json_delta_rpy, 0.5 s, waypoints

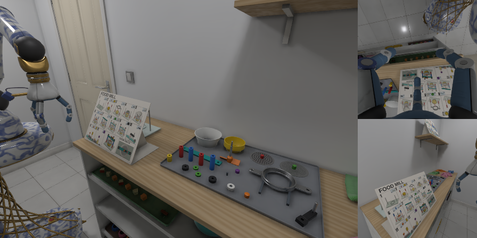R 288 -288 248, 0 -1 -100, 27 96 -1, 92, tips 0 -58 147, 45 26 147, -45 26 147. Base. Camera 395 -1033 504, 47 80 -38, 86 -51 0

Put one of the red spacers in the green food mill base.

{"arm": {"position": {"x": 2.0, "y": 0.1, "z": -1.3}, "rotation": {"roll": 0.0, "pitch": -0.3, "yaw": 0.0}, "grip": 0.37, "thumb": {"thumb_x": 0.0, "thumb_y": 17.5, "thumb_z": 0.0}, "index": {"index_x": -19.5, "index_y": -11.3, "index_z": 0.1}, "middle": {"middle_x": 19.5, "middle_y": -11.3, "middle_z": 0.1}}}
